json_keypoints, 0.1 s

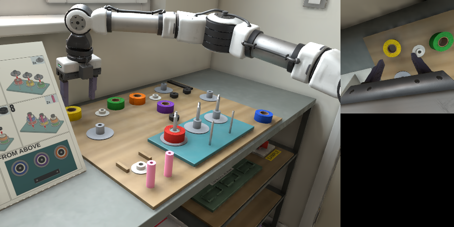R 891 256 79, 13 0 -99, -4 -100 0, 74. Base. Camera 185 676 404, 59 -70 -41, -74 -67 7
{"arm": {"points": [875.5, 256.1, 198.1, 893.0, 302.9, 79.3, 889.2, 209.2, 78.9]}, "base": [0.0, 0.0, 0.000]}

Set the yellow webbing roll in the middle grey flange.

{"arm": {"points": [897.0, 266.4, 180.7, 917.1, 312.3, 62.0, 913.3, 218.6, 62.2]}, "base": [-0.1, -0.1, 0.000]}
